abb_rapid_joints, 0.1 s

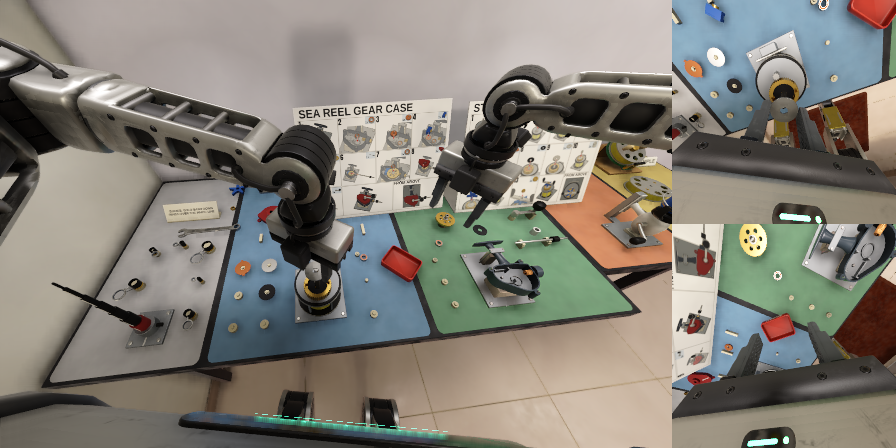R joints 100 47 -103 105 -85 83 -81, 439 -203 981, 0 0 -100, -68 -73 0, 64. L joints 96 27 -100 125 -89 81 -107, 302 54 963, 0 1 -100, -42 -91 0, 36. Torso joints 437. Base. Head 4 50. Camera 117 5 1306, 64 5 -77, 7 -100 0
T_ROB_R: MoveAbsJ [100.3,47.4,-103.5,104.6,-84.7,82.9,-81.1], vmax, fine, tool0;
T_ROB_R: g_MoveTo 64.2;
T_ROB_L: MoveAbsJ [96.4,26.5,-100.3,125.4,-89.4,80.9,-106.5], vmax, fine, tool0;
T_ROB_L: g_MoveTo 36.4;
Set_torso [437.5];
Set_base [0.0,0.0,0.0];
Set_head [4.0,50.1];

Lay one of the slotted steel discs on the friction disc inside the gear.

T_ROB_L: MoveAbsJ [96.1,26.5,-100.5,125.4,-89.9,80.7,-106.4], vmax, fine, tool0;
T_ROB_L: g_MoveTo 26.5;
Set_base [-0.2,0.0,0.0];
